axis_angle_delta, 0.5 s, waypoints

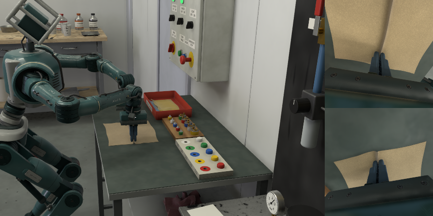R 443 -367 13, -1 0 -100, -100 2 1, 2. L 448 -182 13, 0 0 -100, -100 2 0, 3. Base. Camera 197 -1794 679, 24 91 -34, 97 -25 1

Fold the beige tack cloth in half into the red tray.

right position: 0.1 0.0 1.0; rotation: -0.02 -0.71 0.71 0.3; gripper: 0.4
left position: 0.0 0.0 1.0; rotation: -0.41 0.91 -0.11 0.2; gripper: 0.0
base: 0.0 0.0 0.0
